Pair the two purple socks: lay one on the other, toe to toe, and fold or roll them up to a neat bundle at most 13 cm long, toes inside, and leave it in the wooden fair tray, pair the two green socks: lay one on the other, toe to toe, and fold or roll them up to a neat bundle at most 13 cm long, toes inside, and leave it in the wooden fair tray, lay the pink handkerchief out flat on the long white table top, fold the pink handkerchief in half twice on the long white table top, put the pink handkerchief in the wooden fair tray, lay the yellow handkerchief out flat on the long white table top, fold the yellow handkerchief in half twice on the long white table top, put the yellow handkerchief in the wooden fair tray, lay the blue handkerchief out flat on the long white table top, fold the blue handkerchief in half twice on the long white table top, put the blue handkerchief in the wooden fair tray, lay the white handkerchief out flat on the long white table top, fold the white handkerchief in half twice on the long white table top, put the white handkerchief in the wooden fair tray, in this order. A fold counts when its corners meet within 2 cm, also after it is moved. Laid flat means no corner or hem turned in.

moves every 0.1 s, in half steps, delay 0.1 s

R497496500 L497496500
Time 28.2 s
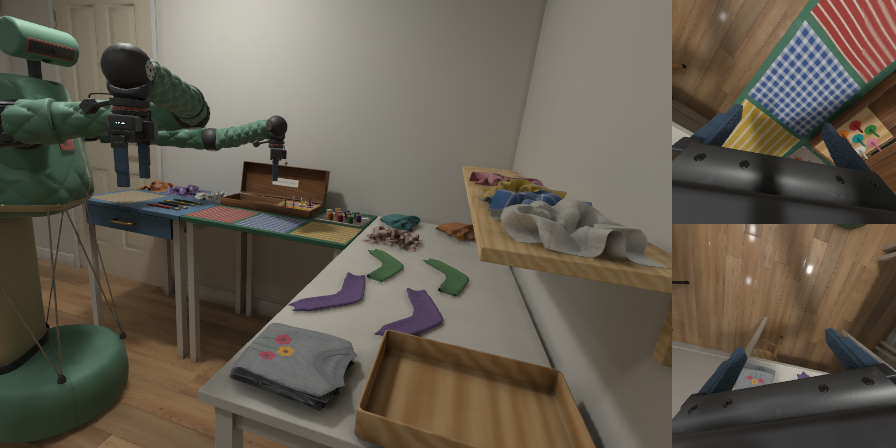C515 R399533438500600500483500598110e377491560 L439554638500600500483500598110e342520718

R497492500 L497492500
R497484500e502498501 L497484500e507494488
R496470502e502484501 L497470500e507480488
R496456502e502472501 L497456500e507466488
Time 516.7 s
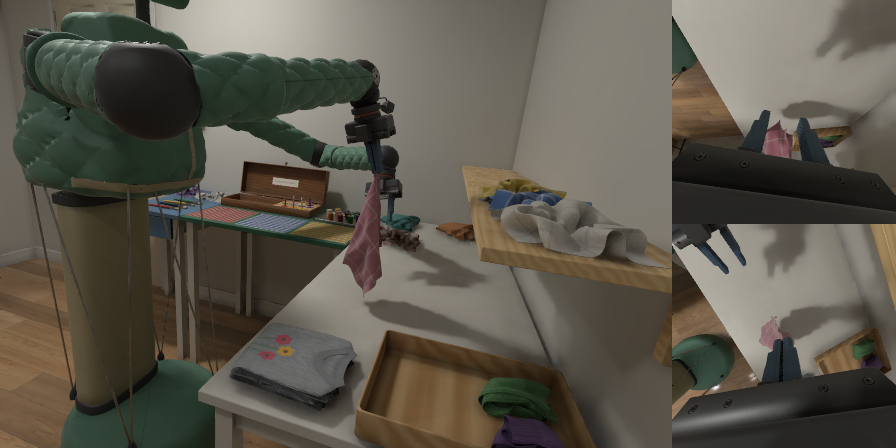C515 R529522477530595509582480446002e440490370 L541564523497585447587476457039e481524662

R492498501500480500500 L485502477491504511500e509514479
R492496501500476500500 L483504473489506514500
R492496501500476500500 L483504473489506514500
R492496501500476500500 L482506475490508515500
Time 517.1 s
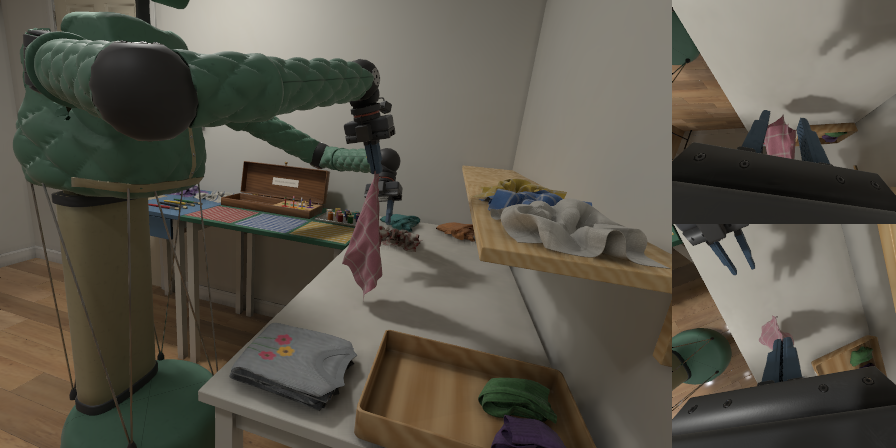C515 R528522477528595513588480457002e439491369 L539565519489581442587480456039e482527659

R492496501501476498500 L482502475492508514500
R492496501501476498500 L483502473489506514500
R490498500500476500500 L482504475489506514500
R490498500500476500500 L480504474489508514500
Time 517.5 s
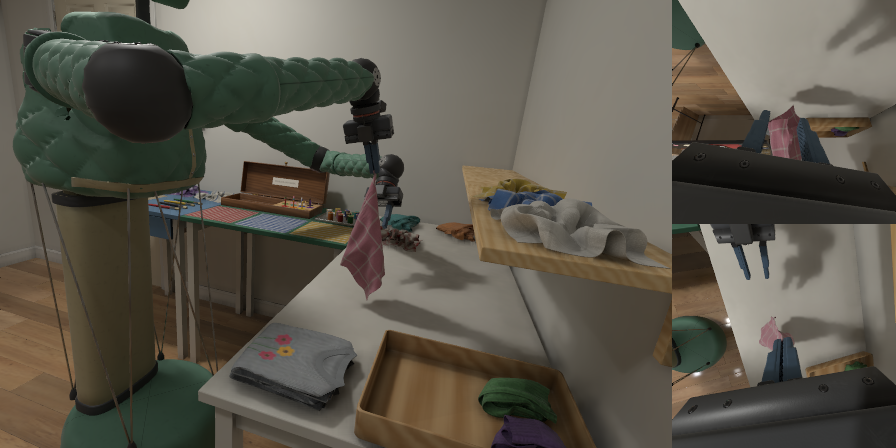C515 R527522478527595518593479471002e438491368 L536567514479576438587486453039e483530657

R490498502502476501500 L483502473490508515500
R492498501502476501500 L483504473490506515500
R492496501500474500500 L483504473489506514500
R490496500500476500500 L482504475489506514500
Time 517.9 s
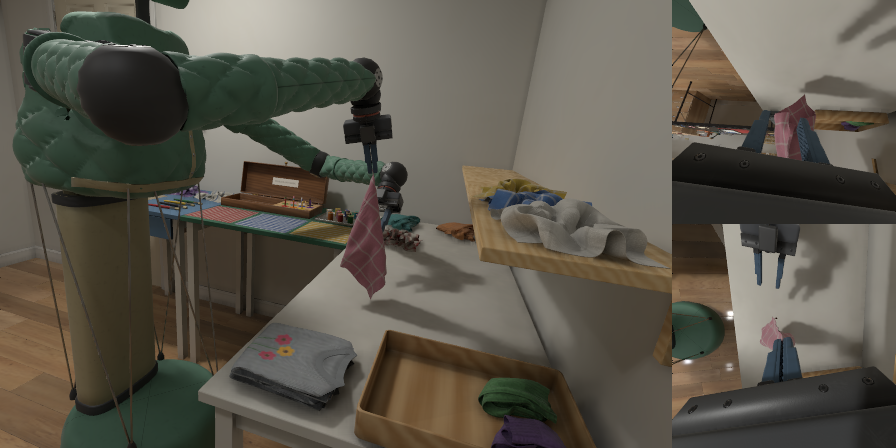C515 R525522478522595523597480490002e437492368 L533568508467567434586492449039e483537651

R489498501500476500500 L483502476490506512500
R489498501500476500500 L482502475492506514500
R492496501500476500500 L482502475490508515500
R492496501500476500500 L483502476489508514500
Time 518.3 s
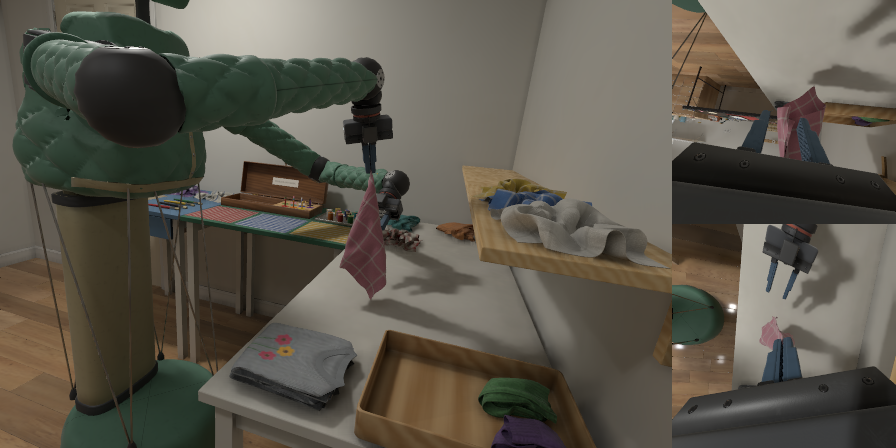C515 R524522479518595526598480507002e436493367 L529569503457558431584497445039e483542646

R492498501500478500500 L483502476490506512500
R493498499500486500500 L489500486494504508500
R496496499 L495498493
hold
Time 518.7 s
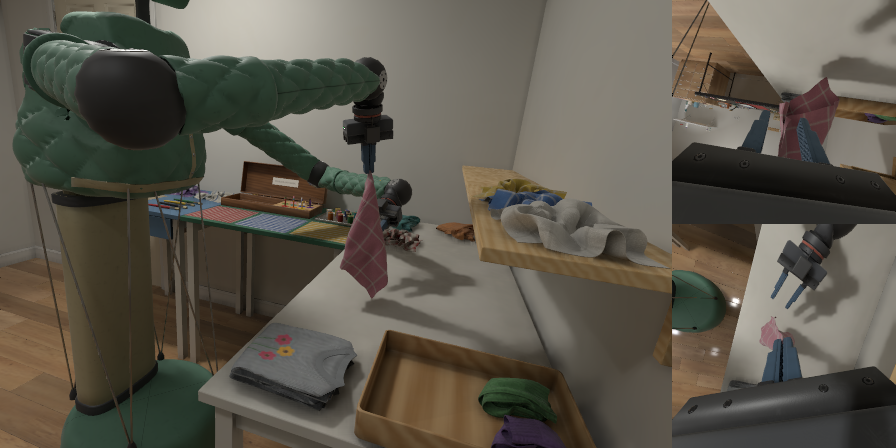C515 R523522479514595528596480519002e436493367 L527570499450550429582500442039e483545643

hold
hold
hold
hold
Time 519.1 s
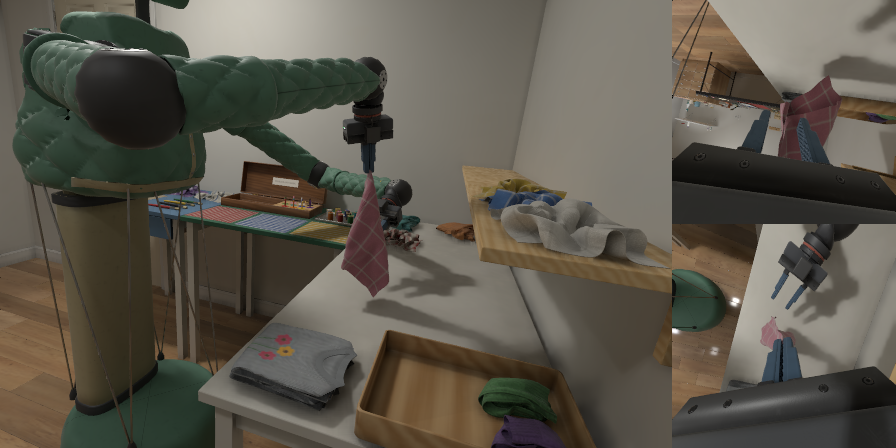C515 R523522479514595528596480520002e436493368 L527570499450550429581500442039e483545643

hold
hold
hold
hold
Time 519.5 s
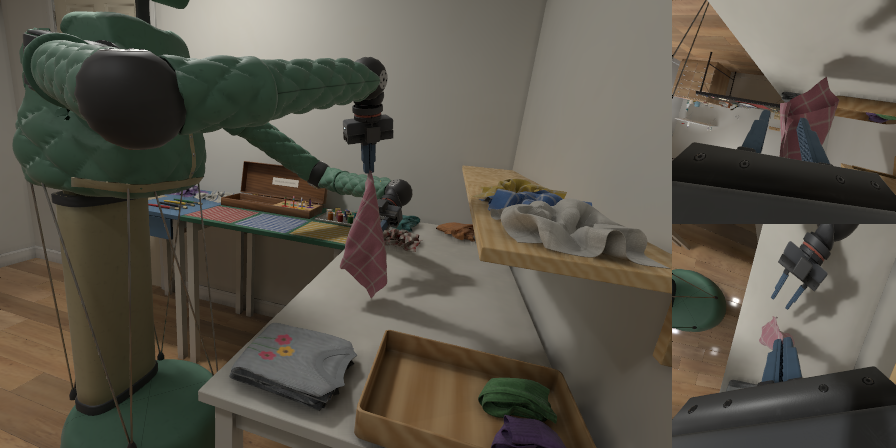C515 R523522479514595528596480520002e436493368 L527570499450550429581500442039e483545643

hold
hold
hold
hold
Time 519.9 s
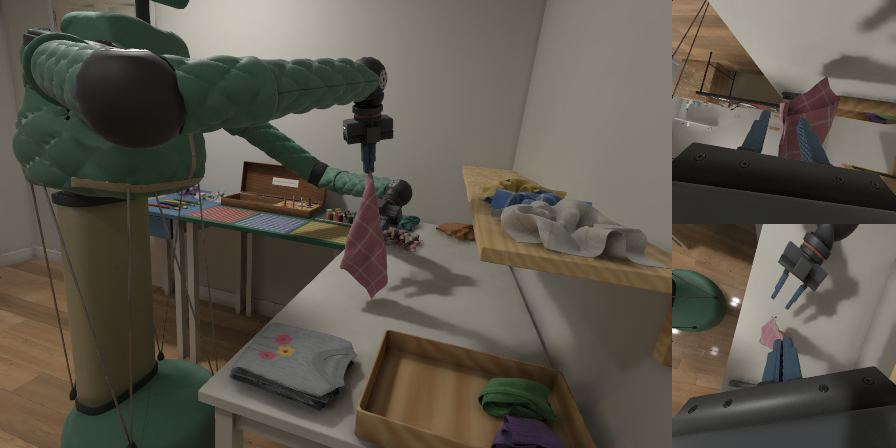C515 R523522479514595528596480520002e436493368 L527570499450550429581500442039e483545643

hold
hold
hold
hold
hold
